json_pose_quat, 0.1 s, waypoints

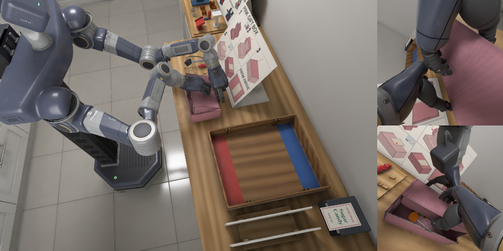R 553 -25 950, 17 0 -99, 98 6 17, 63, tips 15 13 125, 21 90 126, 4 92 125, -12 92 122, -27 91 108. L 651 -15 920, 18 3 -98, -15 99 0, 96, tips 17 11 122, 24 -96 127, 6 -107 125, -10 -40 66, -21 -39 59. Base. Camera 493 -647 1798, 0 47 -88, 99 -10 -5
{"right": {"position": [0.553, -0.025, 0.950], "rotation": [0.062, 0.682, 0.726, 0.060], "gripper": 0.063, "thumb": [0.015, 0.013, 0.125], "index": [0.021, 0.090, 0.126], "middle": [0.004, 0.092, 0.125], "ring": [-0.012, 0.092, 0.122], "little": [-0.027, 0.091, 0.108]}, "left": {"position": [0.651, -0.015, 0.920], "rotation": [0.091, -0.077, 0.993, 0.008], "gripper": 0.096, "thumb": [0.017, 0.011, 0.122], "index": [0.024, -0.096, 0.127], "middle": [0.006, -0.107, 0.125], "ring": [-0.010, -0.040, 0.066], "little": [-0.021, -0.039, 0.059]}, "base": [0.000, 0.000, 0.000]}

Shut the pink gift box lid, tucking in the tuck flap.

{"right": {"position": [0.551, -0.025, 0.944], "rotation": [0.040, 0.683, 0.728, 0.035], "gripper": 0.066, "thumb": [0.016, 0.009, 0.125], "index": [0.022, 0.090, 0.126], "middle": [0.004, 0.093, 0.125], "ring": [-0.012, 0.091, 0.122], "little": [-0.028, 0.091, 0.109]}, "left": {"position": [0.650, -0.015, 0.920], "rotation": [0.090, -0.076, 0.993, 0.009], "thumb": [0.017, 0.009, 0.122], "index": [0.024, -0.099, 0.126], "middle": [0.006, -0.106, 0.125], "ring": [-0.010, -0.040, 0.065]}}
